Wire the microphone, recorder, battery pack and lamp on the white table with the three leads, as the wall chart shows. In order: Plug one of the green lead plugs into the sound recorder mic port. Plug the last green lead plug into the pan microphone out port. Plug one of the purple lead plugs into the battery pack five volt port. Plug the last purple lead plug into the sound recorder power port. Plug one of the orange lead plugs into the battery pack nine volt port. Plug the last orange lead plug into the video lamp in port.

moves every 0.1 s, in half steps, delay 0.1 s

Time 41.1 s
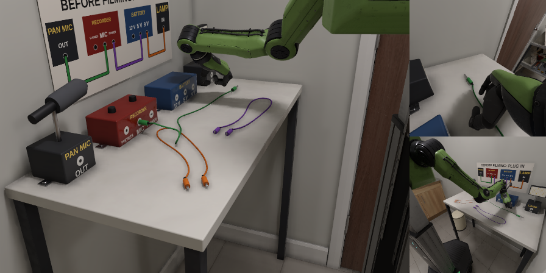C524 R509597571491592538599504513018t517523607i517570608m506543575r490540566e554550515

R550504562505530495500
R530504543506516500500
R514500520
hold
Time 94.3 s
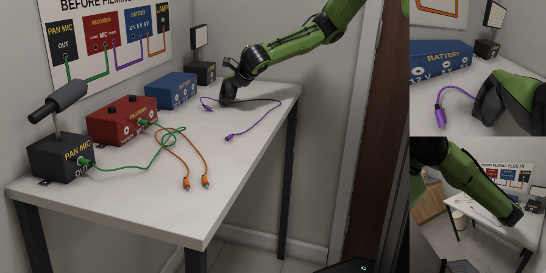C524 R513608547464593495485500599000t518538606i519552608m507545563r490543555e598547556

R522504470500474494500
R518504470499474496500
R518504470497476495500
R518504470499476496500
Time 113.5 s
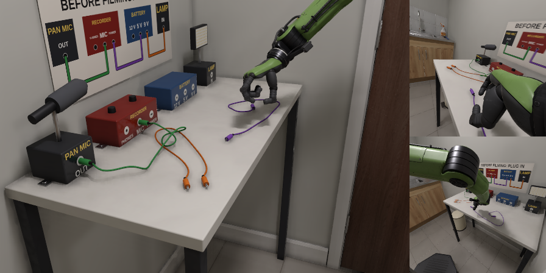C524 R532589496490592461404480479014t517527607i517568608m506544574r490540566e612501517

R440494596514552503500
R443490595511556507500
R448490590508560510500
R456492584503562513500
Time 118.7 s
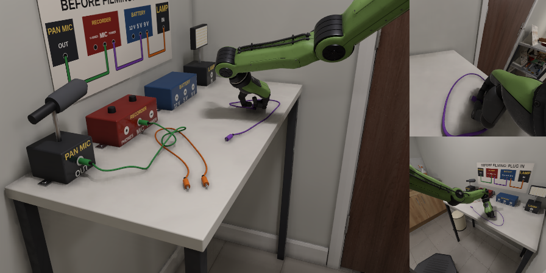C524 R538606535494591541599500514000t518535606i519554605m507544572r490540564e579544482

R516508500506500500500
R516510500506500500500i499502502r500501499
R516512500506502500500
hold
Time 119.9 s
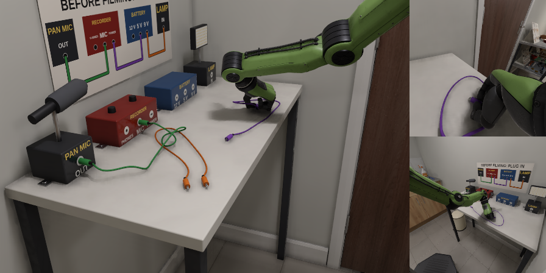C524 R542607535493589546599500515001t519533608i519554604m507544570r490541562e584547483

R504520499498500500500t499501499i499506504m500500502r500499504
Ri499506505m500500502r500500504
Ri499504502m500500502r500500503
Rt497500501r500500503
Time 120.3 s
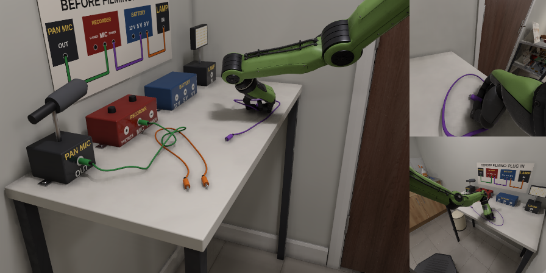C524 R541609535493589545599500515001t520534606i519558606m506544572r490540565e583547482

Ri499504503m500500502
Ri499504503
Rt497501500i499502502r500500499
Rt498505498i500497499m500500498r500500497
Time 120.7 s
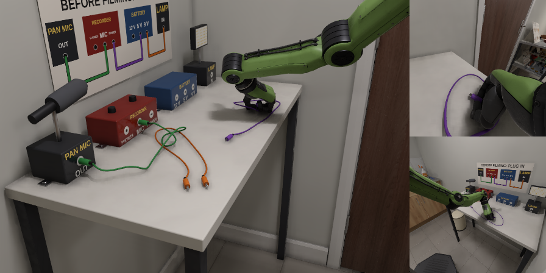C524 R541609535493589545599500515002t519534606i518559607m506544574r490540567e583547482

Rt499508496i501494497m500500497
Rt500509496i501493497m500500497r500500497
Rm500500497r500500497
Rm500500497r500500497
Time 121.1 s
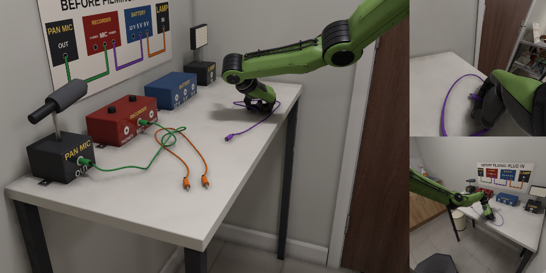C524 R542609535493589545599500514000t519536604i519558606m506544571r490540564e583547482

Rm500500497r500500497
hold
Rm500500497r500500497
hold
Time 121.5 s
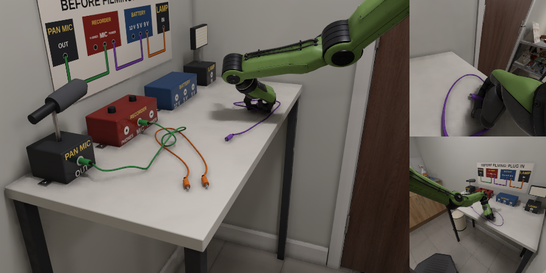C524 R542609535493589545599500515000t519536605i519558606m507544568r490540561e583547482

R504504501500500498500
R504496499500502498500m500500497r500501498
R502478500501506496500
R496456501503508497500t500507497r500501498
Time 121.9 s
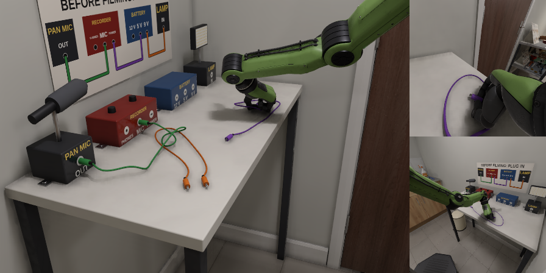C524 R542607535496589545599498513000t518537605i518558607m507544564r490541558e583547482

R487448495500496498500t500504499i501496499m500501498r500501498
R479454484497480497500t500503499i500497499
R475464475495462497500m500501500r500501499
R473474466492448498500r500501500
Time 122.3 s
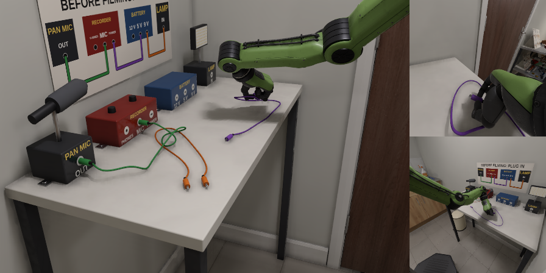C524 R538598533493590544598497521001t517536606i518558607m507545562r490542556e584546484

R476478457491440496500t501505498i501496498
R481476454492438492500t501506498i501495498
R486480459494450490500t501507497i501494497
R491486471496466493500i501493497m500500499
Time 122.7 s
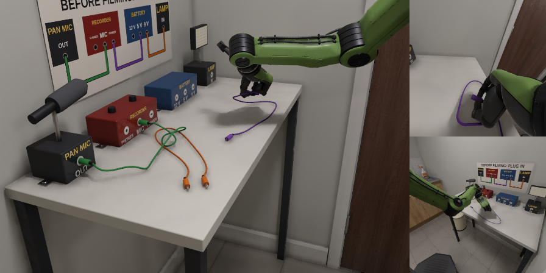C524 R533593524481593532579496561000t518536606i519558607m507545563r490543556e594549487

R494492484497482495500
R495498495499492498500t501504498i501496498
Rt500503499i500497499
R500500500m500500501
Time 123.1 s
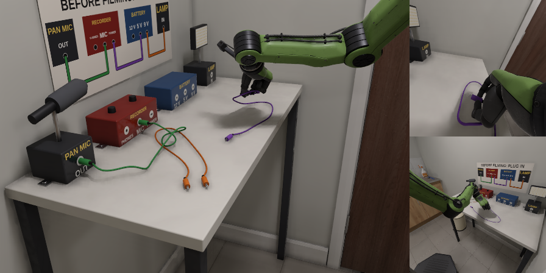C524 R532592521480594528571495570000t518536606i518558607m507545562r490543556e597549488

hold
hold
R511490513506500500500
R524480529511498497500
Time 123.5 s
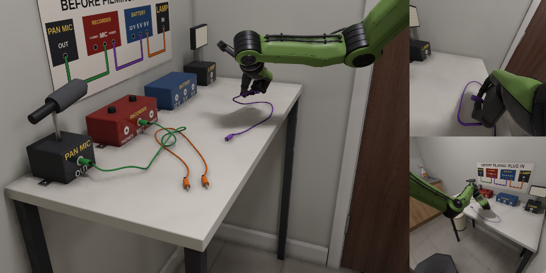C524 R533591522480593529571493570001t517536606i518558608m507545563r490543556e598548488

R538470545518494494500
R548466555521494491500
R551462560524494487500
R549462560524494486500
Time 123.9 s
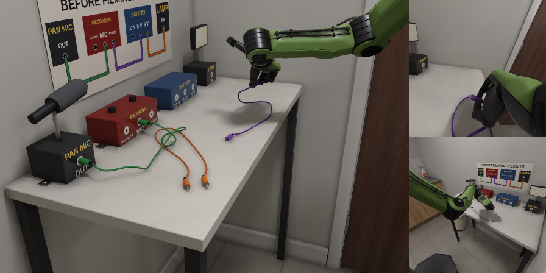C524 R542584533484589542567479571001t517536606i518558608m507545563r490543556e606542497

R538470547519494488500
R526480529512496493500
R513490514505498495500
hold
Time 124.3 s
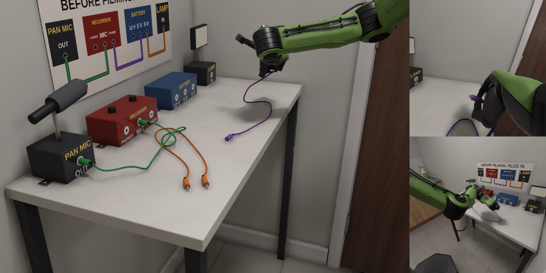C524 R548580541488586550563468570001t517536606i518558608m507545563r490543556e610537502

hold
hold
B503500500
B512500502
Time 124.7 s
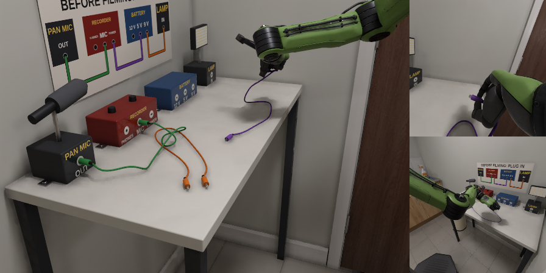C524 R548579541488586551563467570001t517536606i518558608m507545563r490543556e610536502

B526500504
B539500507
B550500509
B557501511
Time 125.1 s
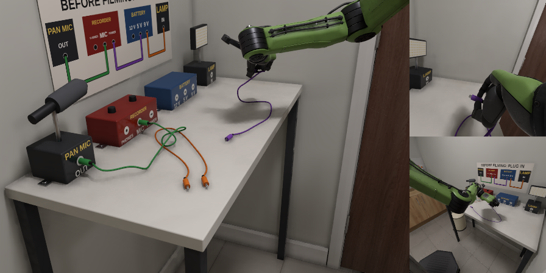C524 R534579538487586550562467571001t517536606i518558608m507545563r490543556e600536501

B562501511
B563501510
B562500509
B558500509
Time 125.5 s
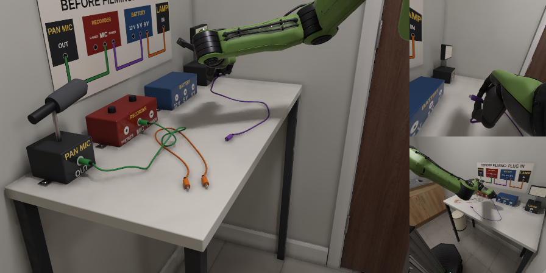C524 R500579530486586550560467573001t517536606i518558608m507545563r490543556e564536494

B549500508
B538500508
B526500505
B513500502
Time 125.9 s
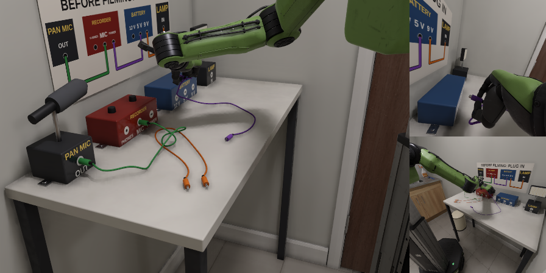C524 R480580525485586550558467574001t517536606i518558608m507545563r490543556e547536491

hold
R504498501500500502500
hold
hold
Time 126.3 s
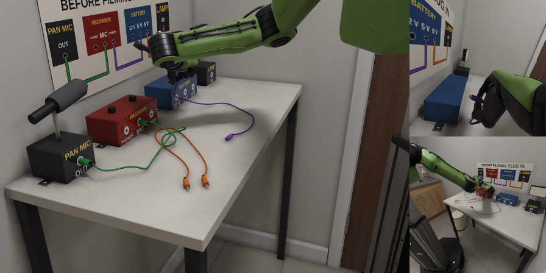C524 R479579525485585550558467574001t517536606i518558608m507545563r490543556e543536490

hold
R512514518503496497500
R528530538504492491500
R542546560505486487500
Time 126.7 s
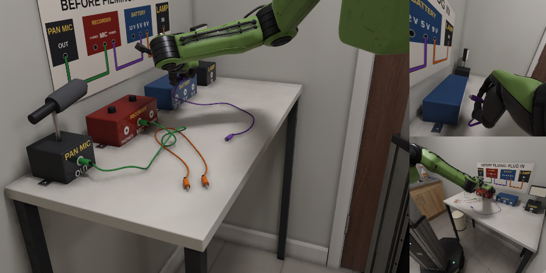C524 R482583528486585551555464575001t517536606i518558608m507545563r490543556e546535491

R549558574506480485500t501505498i501496498
R554564580503478486500
R555560578501478488500t501506497i501495497
R542546560498480491500t501506497i501494497
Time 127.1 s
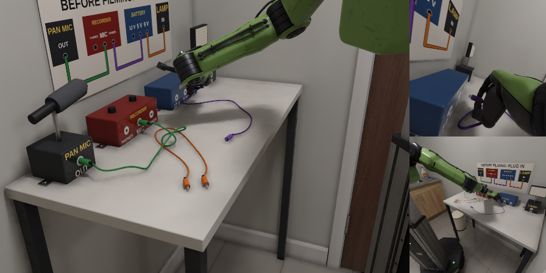C524 R491594543487585551541458581000t517536606i519558608m507545563r490543556e552532494

R528530538497486495500t501507496i501493496m500500499
R514514518t501508496i501492496
R505504505t501507496i501494497
Rt501504498i501496498
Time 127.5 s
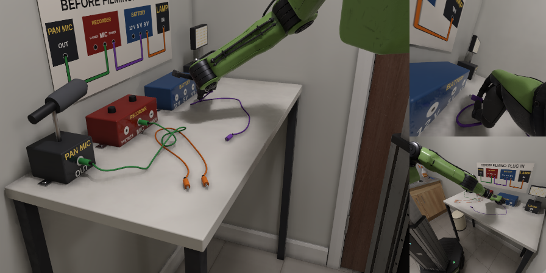C524 R497600550486586549533458584000t517537606i518558607m507545563r490543556e556529496

Ri501497499
Rm500500501
hold
Rt500504498
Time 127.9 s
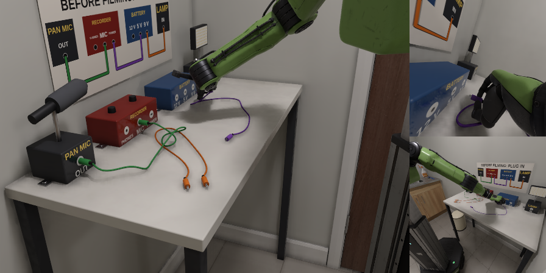C524 R497600550486586549533458584000t518536606i519558608m507545563r490543556e556529496

hold
hold
hold
hold
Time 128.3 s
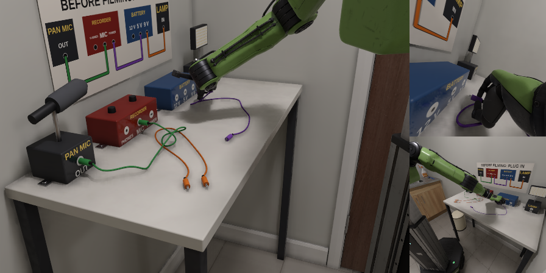C524 R497600550486586549533458584000t517536606i519558608m507545563r490543556e556529496

hold
hold
hold
hold
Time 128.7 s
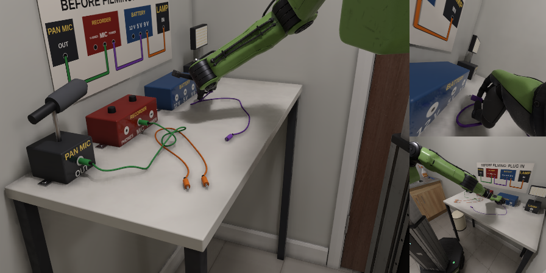C524 R497600550486586549533458584000t517536606i519558608m507545563r490543556e556529496

hold
hold
hold
hold
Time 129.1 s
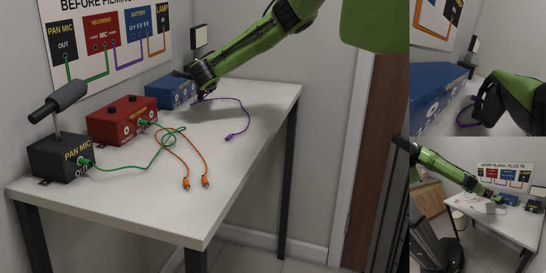C524 R497600550486586549533458584000t517536606i519558608m507545563r490543556e556529496

hold
hold
hold
hold
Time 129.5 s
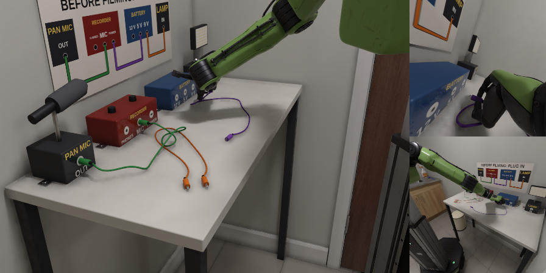C524 R497600550486586549533458584000t517536606i519558608m507545563r490543556e556529496

hold
hold
hold
hold
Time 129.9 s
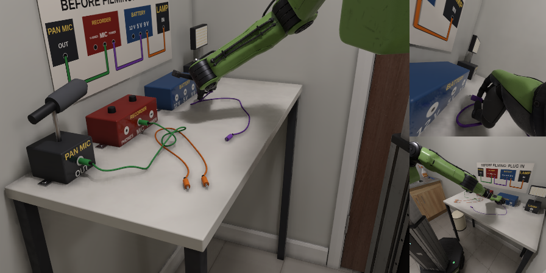C524 R497600550486586549533458584000t517536606i519558608m507545563r490543556e556529496

hold
hold
hold
hold
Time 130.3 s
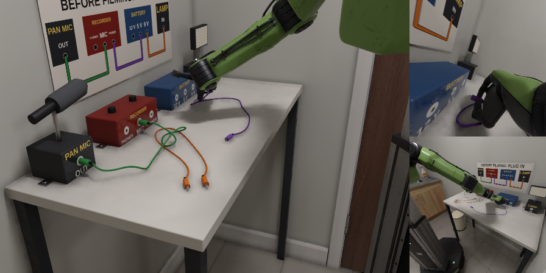C524 R497600550486586549533458584000t517536606i519558608m507545563r490543556e556529496

hold
hold
hold
hold
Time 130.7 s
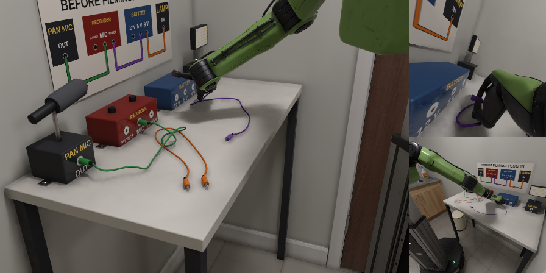C524 R497600550486586549533458584000t517536606i519558608m507545563r490543556e556529496

hold
hold
hold
hold
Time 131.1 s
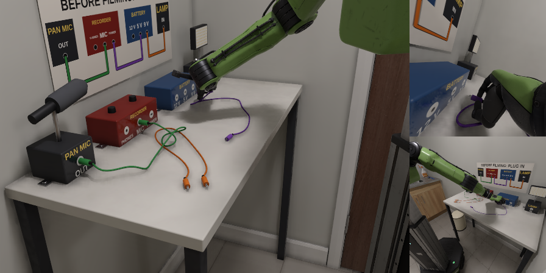C524 R497600550486586549533458584000t517536606i519558608m507545563r490543556e556529496

hold
hold
hold
hold
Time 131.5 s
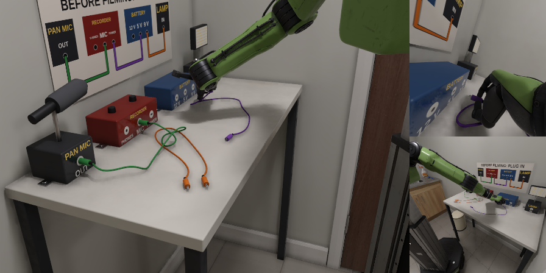C524 R497600550486586549533458584000t517536606i519558608m507545563r490543556e556529496

hold
hold
hold
hold
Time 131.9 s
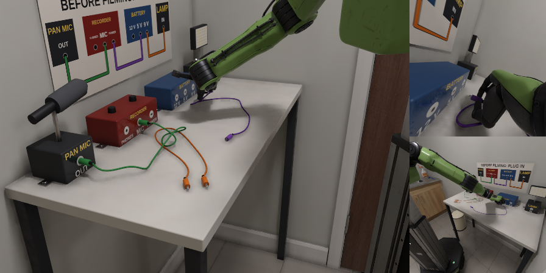C524 R497600550486586549533458584000t517536606i519558608m507545563r490543556e556529496

hold
hold
hold
hold
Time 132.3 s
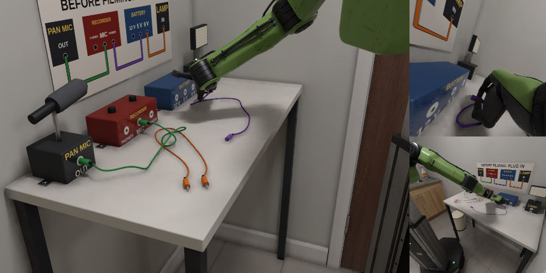C524 R497600550486586549533458584000t517536606i519558608m507545563r490543556e556529496

hold
hold
hold
hold
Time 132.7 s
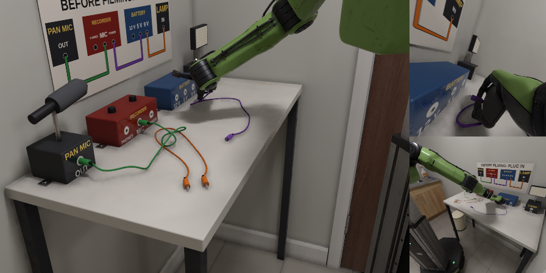C524 R497600550486586549533458584000t517536606i519558608m507545563r490543556e556529496

R491500504500504502500
R482502508498510501500t501507497i501494497m500500501r500500501
R475504508495512503500t501510495i501490495
R473506510495512503500t501511494m500499500
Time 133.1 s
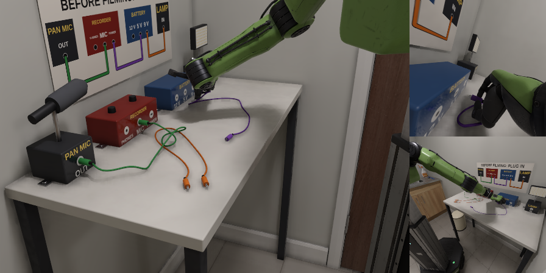C524 R494600551487587548538459583000t517537606i519558608m507545564r490543556e554531495

R475504508495510503500m500500499r500500499
R480502505496506501500
R484498504498502501500t502510495
R488498505
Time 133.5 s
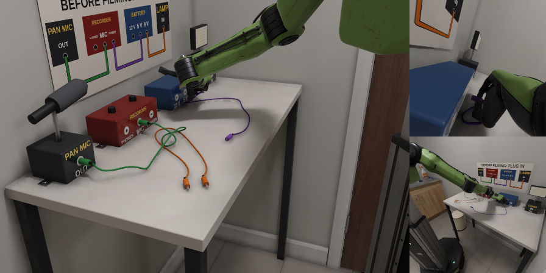C524 R489601553489588545543463582000t517537606i518558608m507545563r490543556e548536491

hold
R498500500500500500500
hold
hold
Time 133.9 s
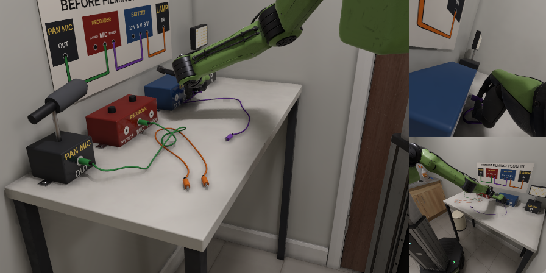C524 R488601553488589545544464582000t517537606i518558608m507545563r490543556e547536491

hold
R500500500
hold
hold
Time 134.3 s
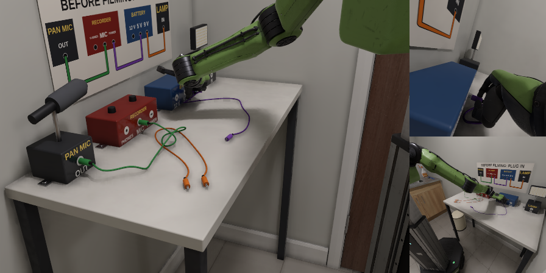C524 R488601553488589545544464582000t517537606i518558608m507545563r490543556e547536491

hold
hold
hold
R498500501500502500500
